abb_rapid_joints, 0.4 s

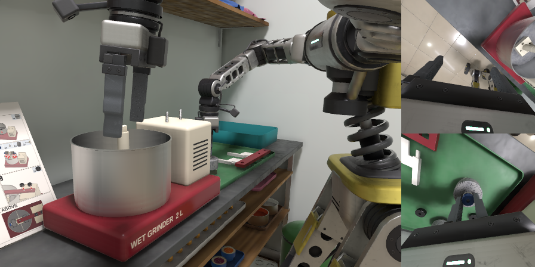R joints 93 61 -120 116 -101 65 -138, 370 -268 86, 0 0 -100, -25 97 0, 26. L joints 95 70 -82 109 -89 97 45, 421 331 280, 10 1 -100, 10 -100 0, 110. Torso joints 425. Base. Camera 266 736 348, 13 -97 -20, -99 -13 3
T_ROB_R: MoveAbsJ [93.3,61.2,-119.6,115.7,-100.9,65.2,-137.9], vmax, fine, tool0;
T_ROB_R: g_MoveTo 26.0;
T_ROB_L: MoveAbsJ [94.6,69.6,-82.2,109.0,-88.6,97.1,44.9], vmax, fine, tool0;
T_ROB_L: g_MoveTo 110.0;
Set_torso [424.8];
Set_base [0.0,0.0,0.0];

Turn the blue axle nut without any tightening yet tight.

T_ROB_R: MoveAbsJ [92.8,61.2,-119.1,115.4,-100.7,65.2,-93.5], vmax, fine, tool0;
T_ROB_R: g_MoveTo 0.0;
T_ROB_L: MoveAbsJ [95.0,69.3,-82.0,108.7,-88.4,97.6,44.9], vmax, fine, tool0;
Set_torso [421.3];
Set_base [0.0,0.1,0.0];
